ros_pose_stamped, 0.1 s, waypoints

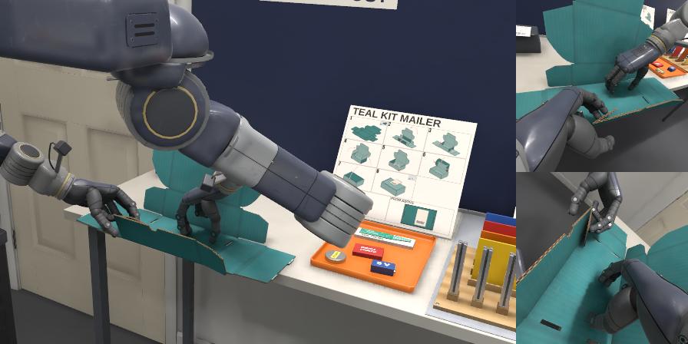R 438 -40 817, 3 0 -100, 8 100 0, 56, tips 15 13 124, 23 85 125, 7 83 125, -10 41 65, -21 40 58. L 336 84 843, -10 -73 -68, -99 14 0, 37, tips 14 -21 124, 24 -74 126, 6 -73 126, -10 -40 66, -21 -39 60. Base. Camera -469 -616 1344, 85 41 -33, 45 -89 5
right_pose: {position: {x: 0.4384, y: -0.0405, z: 0.8170}, orientation: {x: 0.042, y: 0.999, z: 0.001, w: 0.017}}
right_gripper: {position: 0.0556}
right_thumb: {thumb_x: 0.0152, thumb_y: 0.0134, thumb_z: 0.1238}
right_index: {index_x: 0.0230, index_y: 0.0847, index_z: 0.1250}
right_middle: {middle_x: 0.0065, middle_y: 0.0834, middle_z: 0.1250}
right_ring: {ring_x: -0.0098, ring_y: 0.0406, ring_z: 0.0649}
right_little: {little_x: -0.0210, little_y: 0.0396, little_z: 0.0581}
left_pose: {position: {x: 0.3364, y: 0.0840, z: 0.8434}, orientation: {x: 0.602, y: -0.690, z: 0.263, w: 0.304}}
left_gripper: {position: 0.0374}
left_thumb: {thumb_x: 0.0144, thumb_y: -0.0211, thumb_z: 0.1244}
left_index: {index_x: 0.0242, index_y: -0.0742, index_z: 0.1258}
left_middle: {middle_x: 0.0061, middle_y: -0.0729, middle_z: 0.1256}
left_ring: {ring_x: -0.0098, ring_y: -0.0404, ring_z: 0.0661}
left_little: {little_x: -0.0215, little_y: -0.0390, little_z: 0.0598}
base: {forward: 0.0000, left: 0.0000, turn_left: 0.000}

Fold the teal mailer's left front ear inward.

right_pose: {position: {x: 0.4378, y: -0.0446, z: 0.8037}, orientation: {x: 0.040, y: 0.999, z: -0.012, w: 0.018}}
right_gripper: {position: 0.0581}
right_thumb: {thumb_x: 0.0151, thumb_y: 0.0107, thumb_z: 0.1244}
right_index: {index_x: 0.0233, index_y: 0.0828, index_z: 0.1252}
right_middle: {middle_x: 0.0065, middle_y: 0.0829, middle_z: 0.1253}
right_ring: {ring_x: -0.0098, ring_y: 0.0407, ring_z: 0.0651}
right_little: {little_x: -0.0211, little_y: 0.0396, little_z: 0.0578}
left_pose: {position: {x: 0.3323, y: 0.0819, z: 0.8424}, orientation: {x: 0.602, y: -0.691, z: 0.262, w: 0.304}}
left_gripper: {position: 0.0372}
left_thumb: {thumb_x: 0.0144, thumb_y: -0.0212, thumb_z: 0.1243}
left_index: {index_x: 0.0234, index_y: -0.0723, index_z: 0.1257}
left_middle: {middle_x: 0.0061, middle_y: -0.0726, middle_z: 0.1254}
left_ring: {ring_x: -0.0099, ring_y: -0.0405, ring_z: 0.0664}
left_little: {little_x: -0.0215, little_y: -0.0390, little_z: 0.0602}
base: {forward: 0.0000, left: 0.0001, turn_left: 0.001}
